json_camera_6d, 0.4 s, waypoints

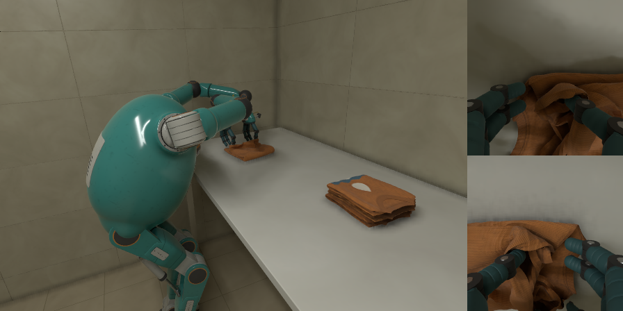R -17 -64 1457, 27 90 35, -50 -18 85, 45, tips 0 -32 145, 12 31 146, -12 31 146. L 104 -95 1534, 18 96 24, 50 12 -86, 45, tips 0 32 146, 12 -31 146, -12 -30 147. Base. Camera 490, -5 -94 -34
{"right": {"position": [-0.017, -0.064, 1.457], "rotation": [-0.823, 0.406, -0.398, -0.499, -0.182, 0.847], "gripper": 0.045, "thumb": [0.000, -0.032, 0.145], "index": [0.012, 0.031, 0.146], "middle": [-0.012, 0.031, 0.146]}, "left": {"position": [0.104, -0.095, 1.534], "rotation": [0.848, -0.270, 0.456, 0.500, 0.122, -0.858], "gripper": 0.045, "thumb": [0.000, 0.032, 0.146], "index": [0.012, -0.031, 0.146], "middle": [-0.012, -0.030, 0.147]}, "base": [0.000, 0.000, 0.000]}

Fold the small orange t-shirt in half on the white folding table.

{"right": {"position": [-0.019, -0.065, 1.461], "rotation": [-0.823, 0.405, -0.397, -0.508, -0.215, 0.834], "gripper": 0.045, "thumb": [0.000, -0.033, 0.146], "index": [0.012, 0.032, 0.147], "middle": [-0.012, 0.031, 0.147]}, "left": {"position": [0.102, -0.096, 1.538], "rotation": [0.850, -0.263, 0.456, 0.506, 0.169, -0.846], "gripper": 0.045, "thumb": [0.000, 0.032, 0.145], "index": [0.012, -0.031, 0.147], "middle": [-0.012, -0.030, 0.147]}, "base": [0.000, 0.000, 0.000]}
